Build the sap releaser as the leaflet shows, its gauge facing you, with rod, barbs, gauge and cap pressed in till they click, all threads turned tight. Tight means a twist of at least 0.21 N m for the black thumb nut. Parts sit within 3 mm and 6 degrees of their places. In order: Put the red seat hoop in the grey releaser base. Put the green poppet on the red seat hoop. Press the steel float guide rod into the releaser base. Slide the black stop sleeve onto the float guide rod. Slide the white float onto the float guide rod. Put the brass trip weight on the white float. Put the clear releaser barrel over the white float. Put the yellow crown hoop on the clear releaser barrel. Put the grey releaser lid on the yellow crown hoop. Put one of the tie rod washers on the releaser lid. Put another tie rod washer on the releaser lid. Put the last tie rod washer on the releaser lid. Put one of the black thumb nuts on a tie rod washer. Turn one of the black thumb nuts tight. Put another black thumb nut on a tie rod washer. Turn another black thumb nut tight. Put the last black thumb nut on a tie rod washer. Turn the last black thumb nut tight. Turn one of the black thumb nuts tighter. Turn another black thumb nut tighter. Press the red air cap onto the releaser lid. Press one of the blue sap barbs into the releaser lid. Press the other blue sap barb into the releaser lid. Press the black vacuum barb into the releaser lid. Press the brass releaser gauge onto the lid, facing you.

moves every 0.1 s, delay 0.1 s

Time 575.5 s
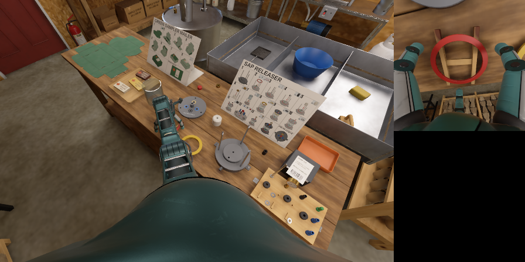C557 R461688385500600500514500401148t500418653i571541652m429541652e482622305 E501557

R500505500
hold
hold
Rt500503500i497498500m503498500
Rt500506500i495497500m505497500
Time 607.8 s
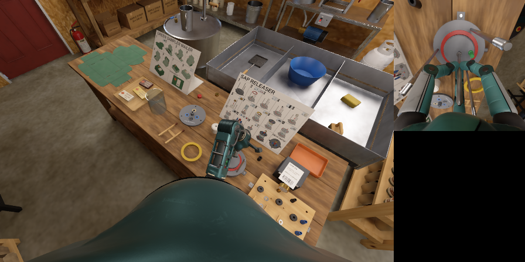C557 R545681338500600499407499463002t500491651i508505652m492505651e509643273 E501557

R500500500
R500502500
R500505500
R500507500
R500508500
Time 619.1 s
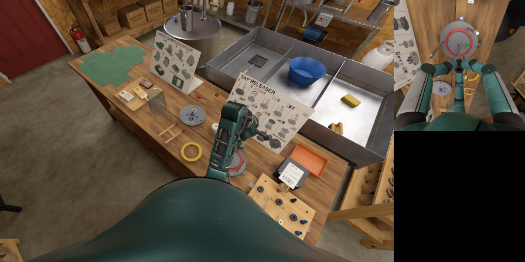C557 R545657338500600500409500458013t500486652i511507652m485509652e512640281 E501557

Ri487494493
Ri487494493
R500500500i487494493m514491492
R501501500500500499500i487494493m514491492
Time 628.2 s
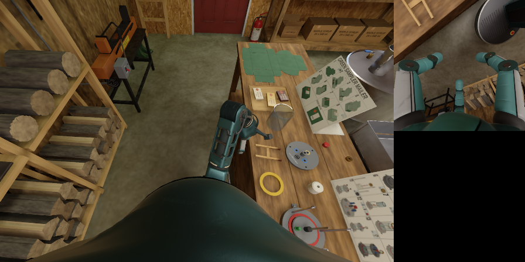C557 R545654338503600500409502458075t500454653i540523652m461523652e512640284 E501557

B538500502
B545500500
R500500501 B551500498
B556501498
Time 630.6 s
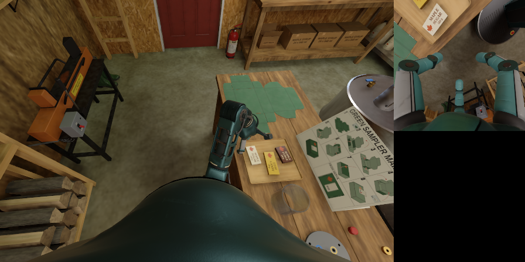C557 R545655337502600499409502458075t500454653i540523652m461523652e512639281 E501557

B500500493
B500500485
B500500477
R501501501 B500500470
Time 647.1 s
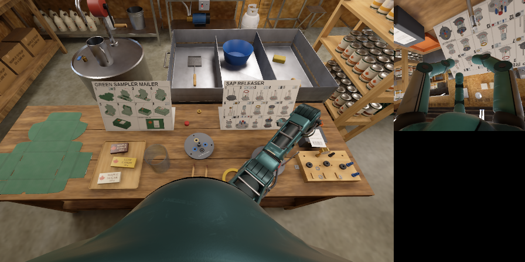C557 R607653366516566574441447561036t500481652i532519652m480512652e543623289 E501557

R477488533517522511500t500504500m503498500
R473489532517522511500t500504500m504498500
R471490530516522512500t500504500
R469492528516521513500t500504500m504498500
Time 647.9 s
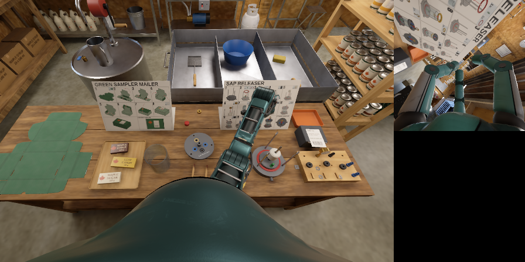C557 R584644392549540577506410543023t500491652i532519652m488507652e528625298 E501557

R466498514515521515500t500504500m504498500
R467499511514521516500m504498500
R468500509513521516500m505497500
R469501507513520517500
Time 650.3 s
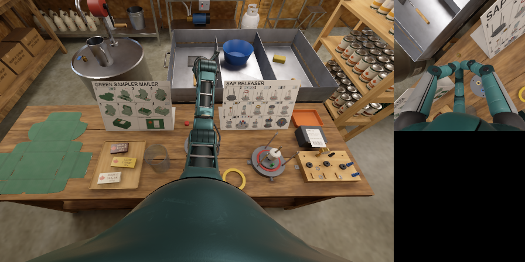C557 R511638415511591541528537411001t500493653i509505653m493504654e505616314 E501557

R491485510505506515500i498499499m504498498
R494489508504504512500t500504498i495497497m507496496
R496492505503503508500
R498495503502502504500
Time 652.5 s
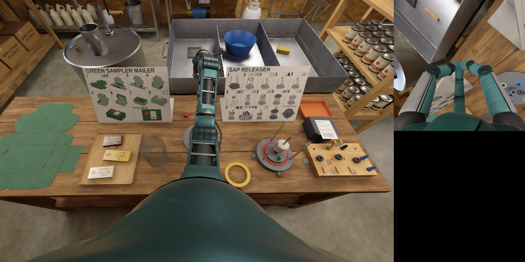C557 R506633420495587548510549413000t500493652i507504653m493504653e506614315 E501557

R500518500e500518501
R500517500e500518501
R500518500e500519501
R500520500e500520500
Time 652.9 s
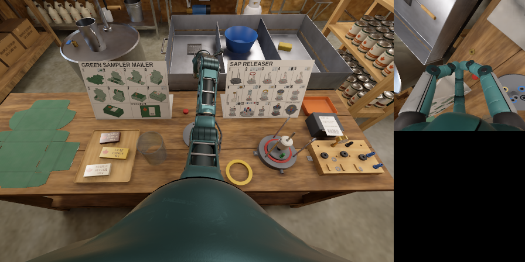C557 R506633420495587548510549413000t500493652i507504653m493504653e506614315 E501557

R500520500e500520500
R500520500e500520500
R500521500e500520500
R500520500e500520500
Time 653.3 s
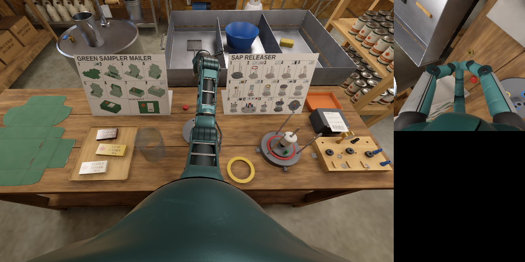C557 R506633420495587548510549413000t500493652i507504653m493504653e506614315 E501557

R500518500e500520501
R500520500e500521500
R500521500m505497497e500521500
R500521499e500520500
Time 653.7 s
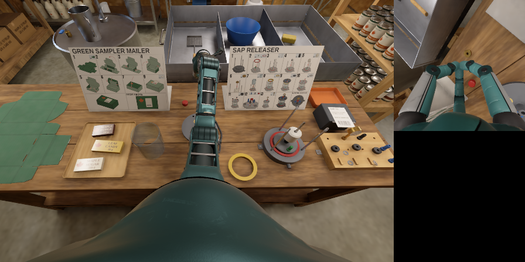C557 R506633420495587549510549413000t500493652i507504653m493504653e506614315 E501557

R500519500e500519500
R500519500t500503498e500519500
R500519500e500519501
R500519500e500519501
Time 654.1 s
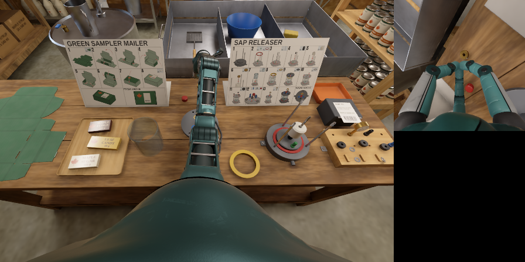C557 R506633420495587548510549413000t500493652i507504653m493504653e506614315 E501557

R500519500e500520500
R500518500e500519501
R500515500e500518501
R500510500e500514502
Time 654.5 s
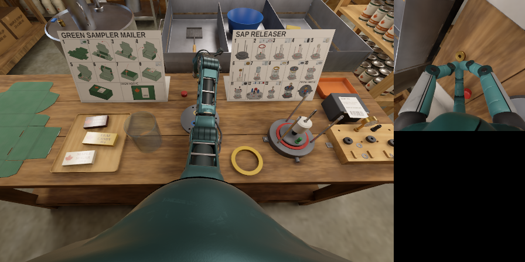C557 R506633420495587548510549413000t500492652i507504652m493504653e506614315 E501557

R500506500e500508501
hold
hold
R499503506
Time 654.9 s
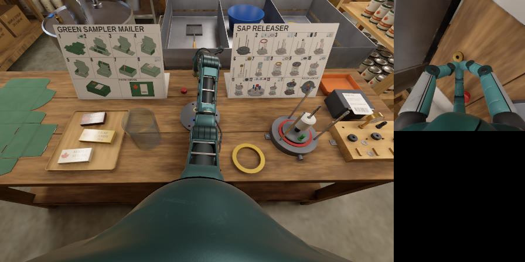C557 R506631420495587548510549413000t500492652i507504652m493504653e506613315 E501557

R498507513
R497508521501500500500
R496508525502500500500m504497497
R496507525
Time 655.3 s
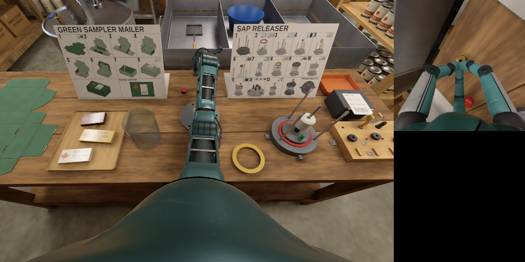C557 R505634426495587549510549413000t500492652i507504652m493504653e505609319 E501557

R496507522502499501500
R497509515
R499512508501500500500
R499513503
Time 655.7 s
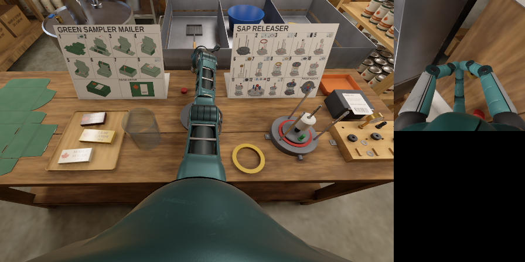C557 R504637435494586550510551414000t500492652i507504652m493504653e505598325 E501557

R499511501
R500506500
R500502500
hold
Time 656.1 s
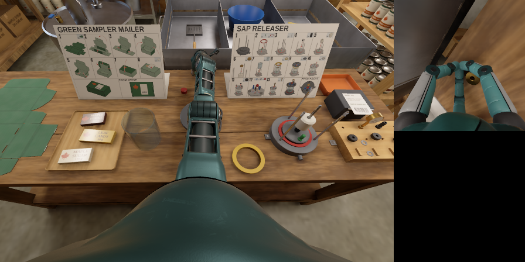C557 R504641436494586551510551415000t500492652i507504652m493504653e505596325 E501557

hold
R500501495
R501500489
R503500482
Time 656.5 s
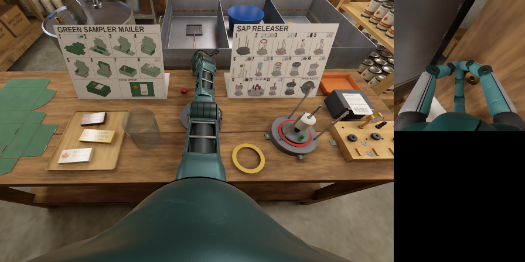C557 R504642435494586551510551415000t500492652i507504652m493504652e505598325 E501557

R503500478
R503501476
R503500476
R503500478
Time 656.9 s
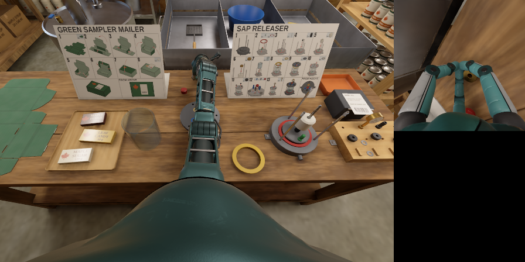C557 R505641426494586551510551415000t500492652i507504652m493504652e505612317 E501557

R503500481
R502501484
R502500489
R501500494
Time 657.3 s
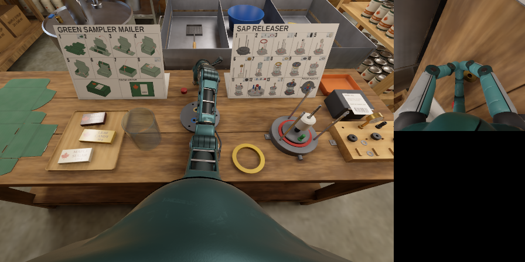C557 R506642417494586551510551415000t500492652i507504652m493504652e505620310 E501557

hold
hold
hold
R500491500
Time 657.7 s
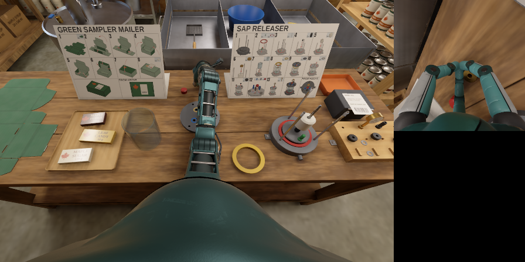C557 R506642416494586551510551415000t500492652i507504652m493504652e506621309 E501557

R500481500t500502499m504498498
R500474501t500495500i502501499m497502500
R500474500498500500500t500481501i513508500m485509501
R500480498493499499500t500477500i520512500m477513500
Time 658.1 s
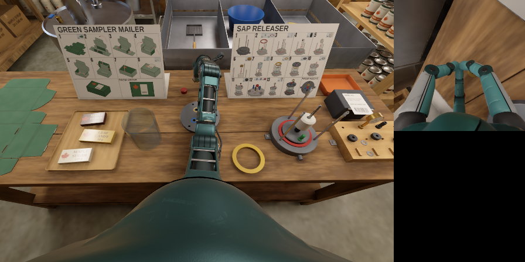C557 R506633416494586551510551415004t500489652i508505652m491505652e506619311 E501557

R500489497488498498500t500479500i519511501
R501494495483497496500t500489500
R501497494480497496500t500496500i505503500
R501498494479497497500m499501500
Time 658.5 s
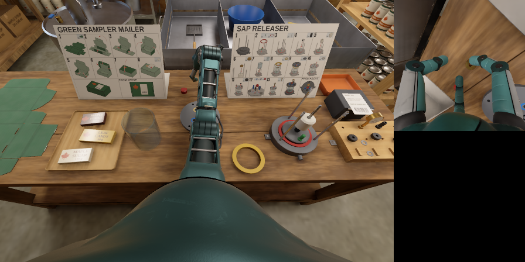C557 R506629414496595532515533407051t500465652i528516653m470517653e506610318 E501557

R501500494480496497500
R501502495483497497500t500501500m501500500
R500505496487498498500
R500508497492498499500
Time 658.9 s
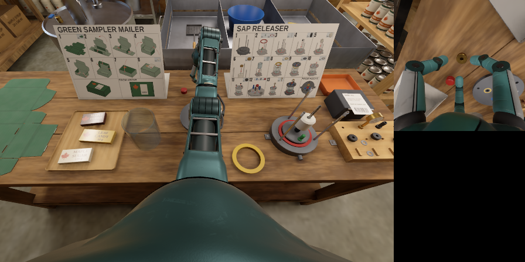C557 R507630411499600505520505402052t500466652i529517652m470517653e506593327 E501557

R500509498m501499500
R500507499499500500500
R500503500
hold
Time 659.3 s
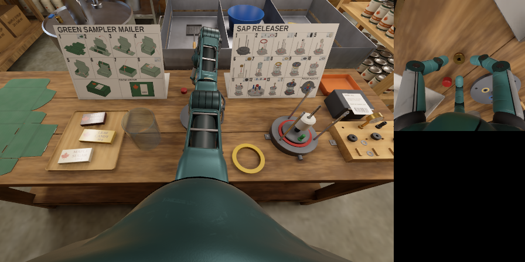C557 R507633410500600499521499402050t500466652i529517652m471517652e506589328 E501557

hold
R500507500
R500513501501500500500
R500516501
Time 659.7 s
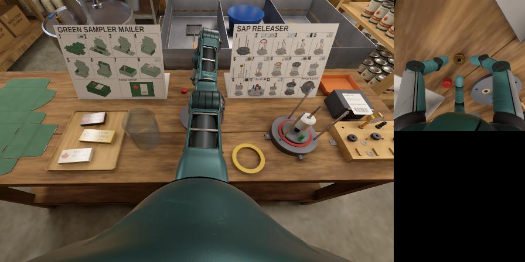C557 R507635410500600500521500402050t500466652i529517652m471517652e506589328 E501557

R500515500
R500513500
R500510500
R500505500
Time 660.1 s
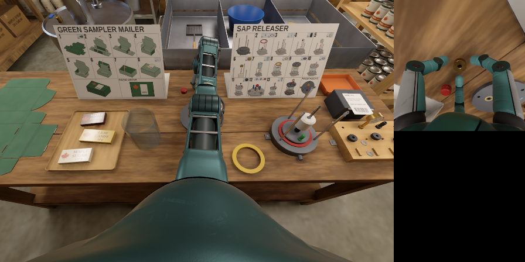C557 R507641410500600500521500402050t500466652i529517652m471517652e506591327 E501557

hold
R500500500
Rt500502500i498499500m502499500
Rt500504500i496498500m504497500
Rt500504500
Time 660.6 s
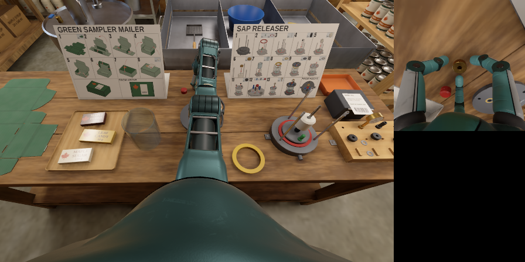C557 R507642410500600500521500402048t500468652i528516652m472516652e506592327 E501557

Rt500504500i496498500m504497500
Rt500504500i496498500m504497500
Rt500504500i496498500m504497500
Rt500504500i496498500m504497500
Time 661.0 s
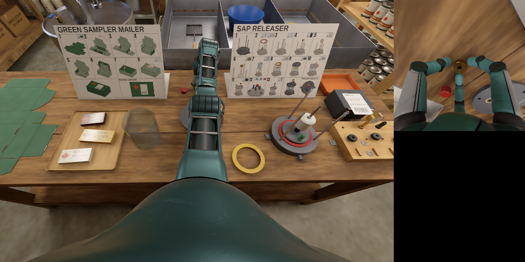C557 R507642410500600500521500402037t500473652i523513652m477513653e506592327 E501557

Rt500504500i496498500m504497500
Rt500504500i496498500m504497500
Rt500504500i496498500m505497500
Rt500504500i496497500m500500499
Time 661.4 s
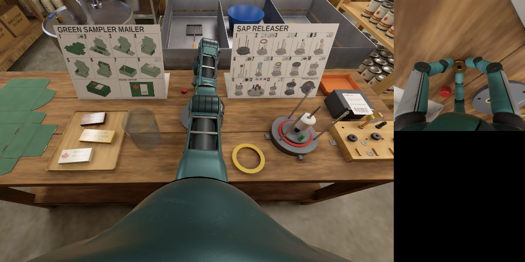C557 R507642410500600500521500402027t500478652i519511653m482511653e506592327 E501557

Rt500502499i496498498m504497498
Rt500508496i489493494m512493494
Rt500513494i482490490m519489490
Rt500511495i486492492m515492492
Ri486492493
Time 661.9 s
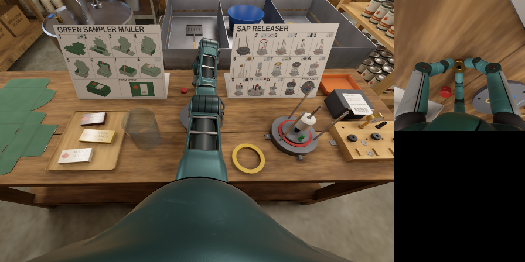C557 R507642410500600500521500402023t500479652i517510652m484509652e506592327 E501557

Rt500511495
Rm515491492
Rt500512495
R500499500i485491492
R500497500t500513494m516490491
R500493500e500494500
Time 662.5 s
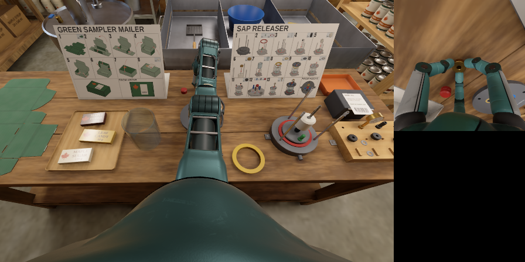C557 R507642410500600500521500402023t500479652i517510652m484509652e506592327 E501557

R500489500i484490491e500488500
R500485500m517490491e500484500
R500481499t500514493m517489490e500482500
R500477500t500515493i482489490m518489489e500479500
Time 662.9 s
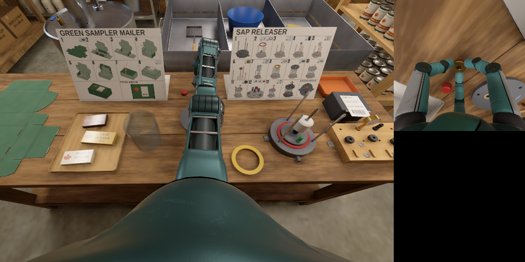C557 R507642410500600500521500402023t500479652i517510652m484509652e506592327 E501557

R500474500i482489489m519488489e500478501
R500477500i482489489m519488489e500480500
R500480500m519488489e500481500
R500481500e500481500
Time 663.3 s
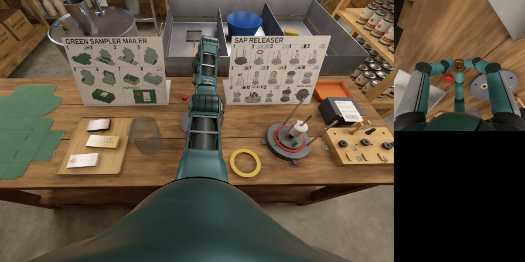C557 R507640410500600500521501402023t500480652i517510652m484509652e506591327 E501557

R500481500e500481500
R500482499e500481500
R500479499e500479500
R500477500e500477500
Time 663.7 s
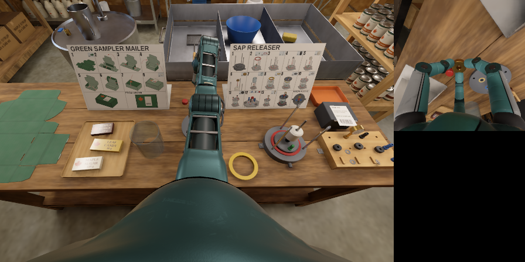C557 R507640410500600500521500402023t500480652i517510652m484509652e506591327 E501557

R500476500i482489490m518488489e500477500
R500477500e500477500
R500479500e500478500
R500478500i482489490m518488489e500478500
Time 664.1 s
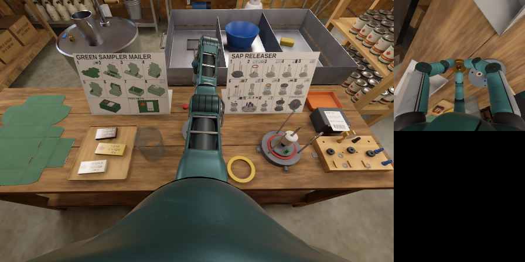C557 R507640410500600500521500402023t500480652i517510652m484509652e506591327 E501557

R500477500i482489490m518488489e500478500
R500479500i482489490m518488489e500479500
R500479500i482489490m518488489e500479500
R500480500i483489490m518488489e500480500
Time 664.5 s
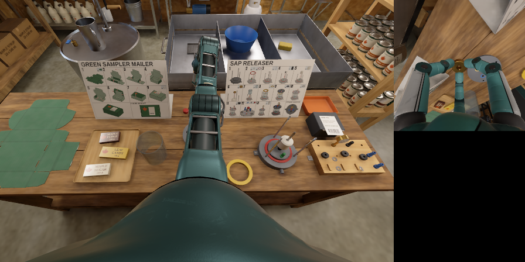C557 R507640410500600500521500402023t500480652i517510652m484509652e506591327 E501557

R500481500i483489490m518488489e500481500
R500481500i483488490m518488489e500481500
R500481500i483488490m518488489e500481500
R500481499i483488490m518488489e500481500
